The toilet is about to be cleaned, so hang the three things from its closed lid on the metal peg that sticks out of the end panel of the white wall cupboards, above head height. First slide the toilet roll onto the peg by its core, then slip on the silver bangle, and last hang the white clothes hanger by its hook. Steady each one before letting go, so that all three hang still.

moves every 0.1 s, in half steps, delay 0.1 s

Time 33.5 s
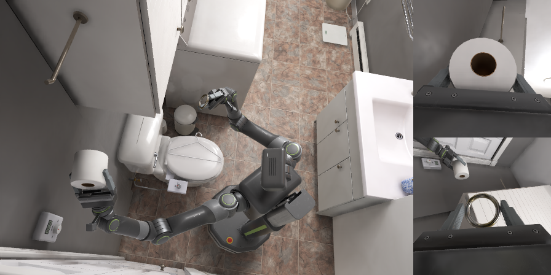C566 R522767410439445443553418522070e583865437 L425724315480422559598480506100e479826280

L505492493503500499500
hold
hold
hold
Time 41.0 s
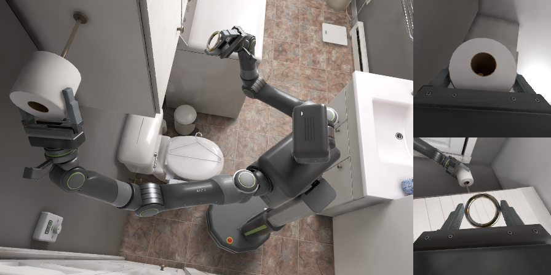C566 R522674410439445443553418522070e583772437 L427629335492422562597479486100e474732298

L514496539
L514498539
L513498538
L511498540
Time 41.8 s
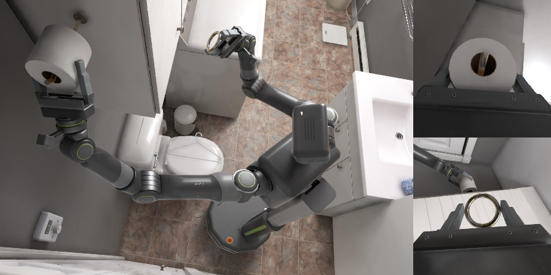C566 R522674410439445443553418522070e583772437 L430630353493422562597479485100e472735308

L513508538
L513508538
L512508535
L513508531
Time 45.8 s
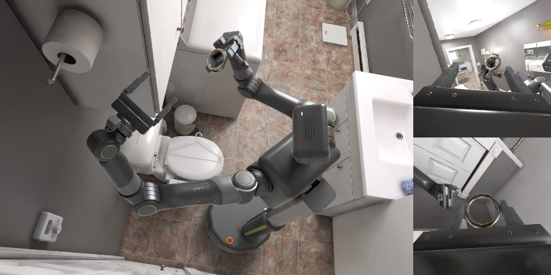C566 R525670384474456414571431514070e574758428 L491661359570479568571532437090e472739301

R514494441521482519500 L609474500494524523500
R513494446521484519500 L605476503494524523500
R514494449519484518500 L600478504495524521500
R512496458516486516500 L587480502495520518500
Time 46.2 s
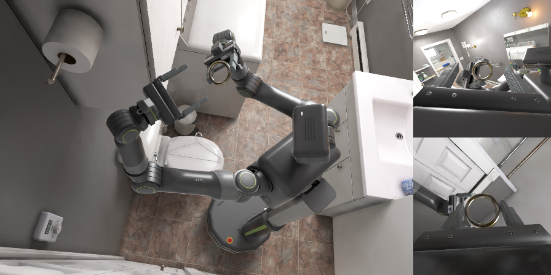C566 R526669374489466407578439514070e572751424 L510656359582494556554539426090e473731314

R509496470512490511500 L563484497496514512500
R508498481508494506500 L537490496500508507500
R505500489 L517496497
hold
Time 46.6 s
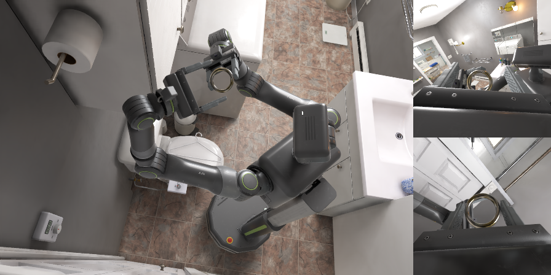C566 R528669368498473404581443515070e570744420 L522653359587502548543542420090e476724325

hold
hold
R509498501499500502500
hold
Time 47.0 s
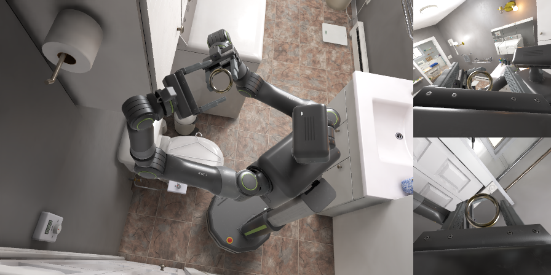C566 R527669368498473404581443515070e570744420 L521653359587502549543542420090e476724325

L507498500
hold
hold
R496486488
R490470476
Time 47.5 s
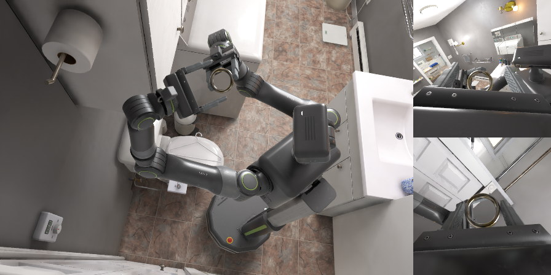C566 R527668368498472404581443515070e570742420 L522653359587502549543542420090e476724325

R483458464
R481452457500502500500
R486458464
R490470476
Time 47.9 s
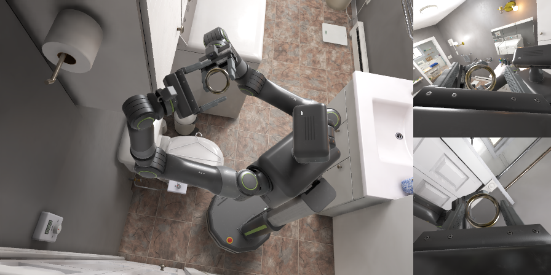C566 R523660361498473404581443515070e570733415 L521653359587502549543542420090e476724325

R493476485
R496480488
hold
hold
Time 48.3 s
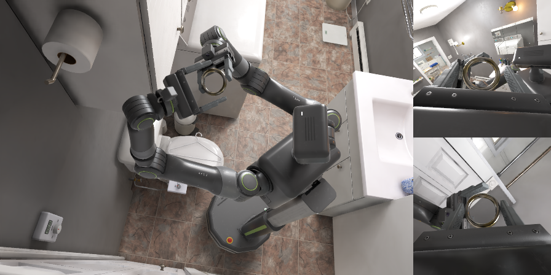C566 R520655357498473404581443514070e570724411 L522653359587502549543542420090e476724325

R507500497
L506498499499500502460
L506498499499500502460
L506498499500500500460
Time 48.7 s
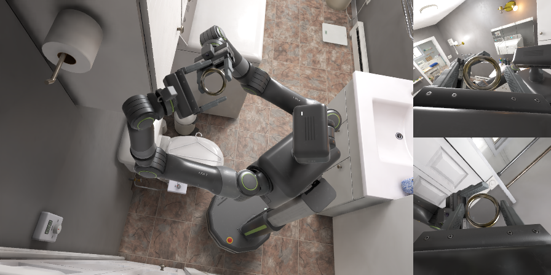C566 R520655356498473404581443514070e570724411 L521653359587502549543542420090e476724325

hold
L506498499500500500460
L506498499500500500460
L506498499500500500490
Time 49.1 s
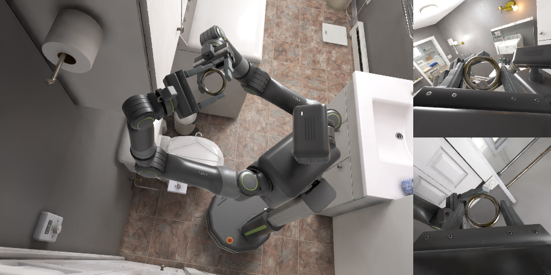C566 R520654356498472404581443514070e570724411 L521653359587502548543542420070e476724325

L506498499500500500490
L506498499500500500490
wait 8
L504498498
hold
hold
R507500500500500500520
hold
hold
hold
hold
hold
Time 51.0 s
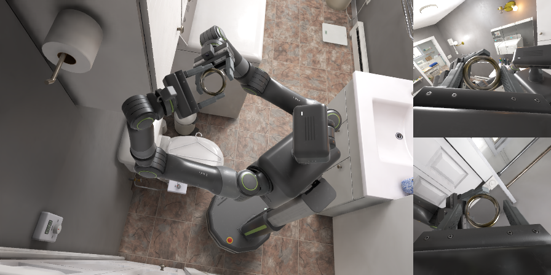C566 R520654356498472404581443514089e570724411 L521653359587502548543542420070e476724325

R507502500
R513512509
R521526522
R529536532 L506500502
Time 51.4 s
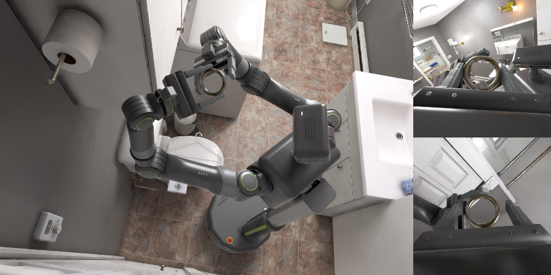C566 R521657358498472404581443514090e570729413 L521653359587502548543542420070e476724325

R531544539
R530546541498500499500
R528544544497502498500 L504496498
R523542550490506493500 L488490489502496494500
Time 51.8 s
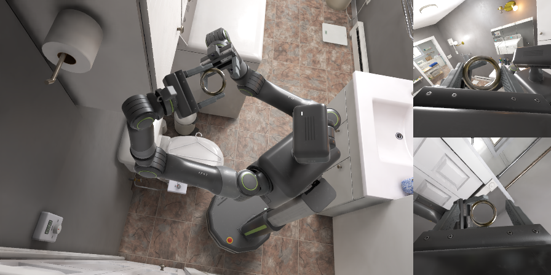C566 R526666367497471404581443514090e570744420 L521653359587502548543542420070e476724325

R519542560481510489500 L471482482504490488500
R517542563476514486500 L447474475507486483500
R514540564474516485500 L428468470509482477500
R514540564474516485500 L421466467510480475500
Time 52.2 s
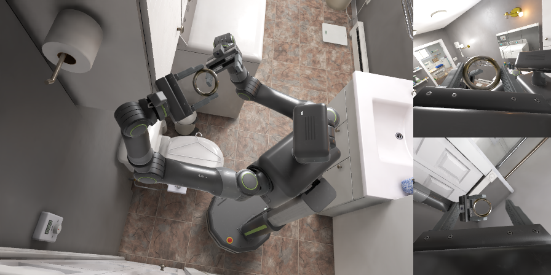C566 R529675379487460409577439516090e572760425 L514650356584494554552540424070e475725318

R516540565474516485500 L419464466511480474500
R518540566473516486500 L418464467511480471500
R516542567473516486500 L420466469511480471500
R516542567473516486500 L419468463511478474500
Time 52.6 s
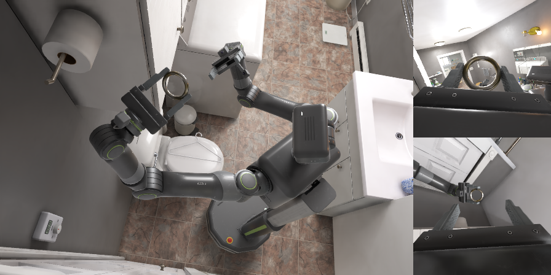C566 R531685395468444424571433520090e581784428 L492642348569470566572531438070e474727304

R516542567473516486500 L415470458511478474500
R516542565476516486500 L415472453511478471500
R513540558477514487500 L415474451512480472500
R512528542481512492500 L416478449511480474500
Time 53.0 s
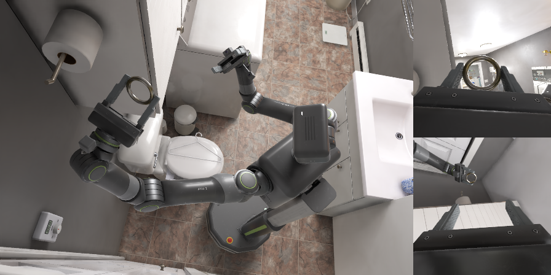C566 R534694409454436439567430524090e587795429 L474636340552454572585520452070e475728297

R511518530487508494500 L418480450511480474500
R507510515492504497500 L417484452514478473500
L417486455514478473500
L417490462512480472500
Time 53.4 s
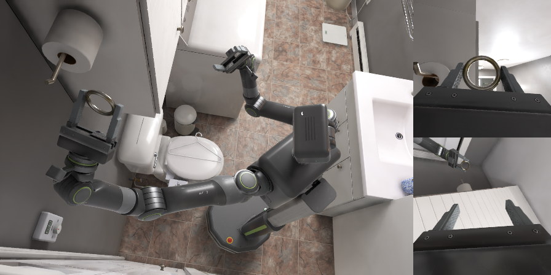C566 R535699416447432449565429528090e592802428 L454632329529439573594506467070e477728291

L418492475512482472500
L421494499514482473500
R506498502 L429494521513484475500
L450494533508490481500
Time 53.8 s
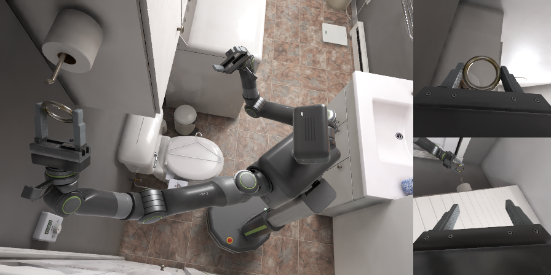C566 R535699415447432449565429528090e592802428 L435631323505428569597488481070e477728290

L476494532505494489500
L495496518
hold
L508498496
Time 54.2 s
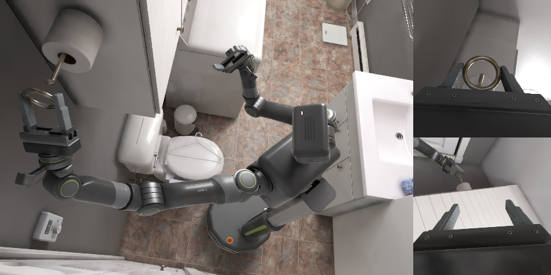C566 R535699416447432449565429528090e592802428 L426630330494425566597479485070e476728295

hold
L506500502
L509500516
L512498528
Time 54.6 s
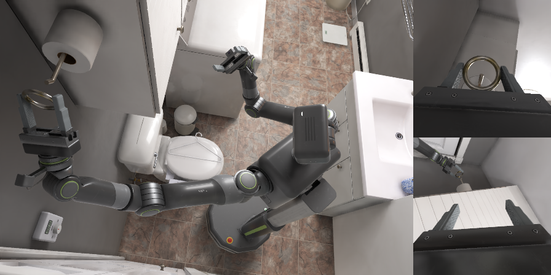C566 R535699415447432449565429528090e592802428 L426630329494425566597479485070e475729296

L513496534
L512498535
L515500535
L513502534
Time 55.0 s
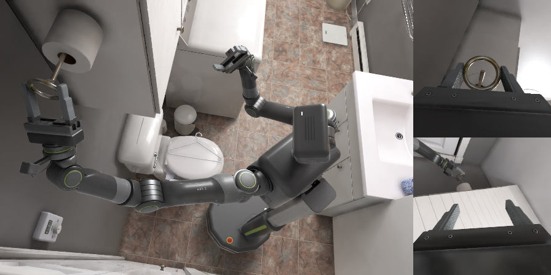C566 R535699416447432449565429528090e592802428 L427630337494425566597479485070e474730299

L512504532
L510506534
L512508535
L512510535
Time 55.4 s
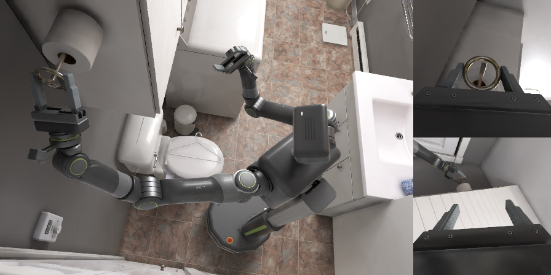C566 R535699416447432449565429528090e592802428 L428631344494425566597479485070e473732301

L512512532
L513512531
L511514522
L508514513
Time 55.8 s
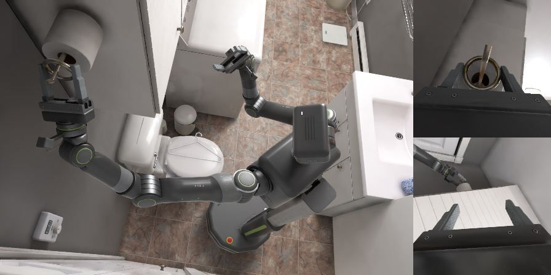C566 R535699416447432449565429528090e592802428 L430634352494425566597479485070e472736303

L507508505
hold
hold
hold
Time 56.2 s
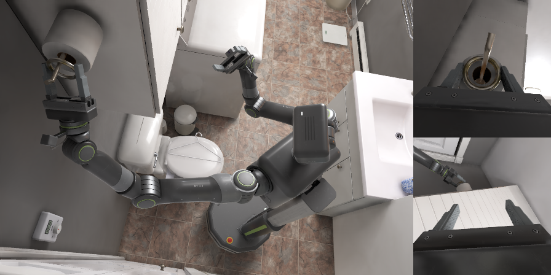C566 R535699416447432449565429528090e592802428 L430637354494425566597479485070e472738303

L507498500500500500527
hold
hold
hold
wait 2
